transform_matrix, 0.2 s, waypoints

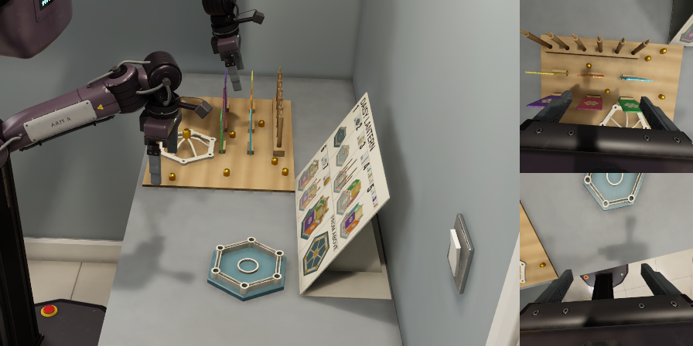R 370 -62 227, 0 0 -100, 0 -100 0, 110. L 426 429 192, 25 3 -97, 15 -99 1, 110. Base. Camera 768 -1345 1123, -12 82 -57, 98 18 4
right matrix: 1.000 0.000 -0.002 0.370 0.000 -1.000 -0.002 -0.062 -0.002 0.002 -1.000 0.227; gripper: 0.110
left matrix: 0.955 0.152 0.255 0.426 0.148 -0.988 0.034 0.429 0.257 0.005 -0.966 0.192; gripper: 0.110
base: 0.000 0.000 0.000

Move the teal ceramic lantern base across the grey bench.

right matrix: 1.000 0.000 -0.001 0.371 0.000 -1.000 -0.002 -0.062 -0.001 0.002 -1.000 0.210
left matrix: 0.955 0.152 0.254 0.426 0.148 -0.988 0.034 0.429 0.256 0.005 -0.967 0.193
base: 0.000 0.000 -0.001
